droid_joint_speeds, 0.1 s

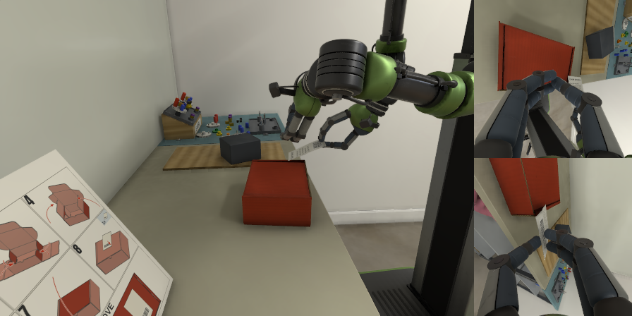R joints -61 -18 114 -24 -91 77, 372 -35 142, 86 -26 -44, 42 -13 90, 4, tips 0 -26 144, 12 -5 144, -12 -5 145. L joints 9 3 103 73 -100 86, 509 111 203, 22 -51 -83, -17 -86 48, 0, tips 0 6 145, 12 -3 146, -12 -3 146. Torso joints 748. Base. Camera 680 761 399, -7 -93 -35, -99 9 -6

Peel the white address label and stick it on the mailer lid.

[-0.02, 0.11, 0.04, 0.00, -0.15, -0.05, 0.96, 0.000, 0.000, 0.000, 0.000, 0.000, 0.000, 0.000, 0.000, 0.000, -0.15, 0.18, -0.30, -0.17, -0.12, -0.40, 1.00, 0.000, 0.000, 0.000, 0.000, 0.000, 0.000, 0.000, 0.000, 0.000, 0.000, 0.000, 0.000, 0.00]
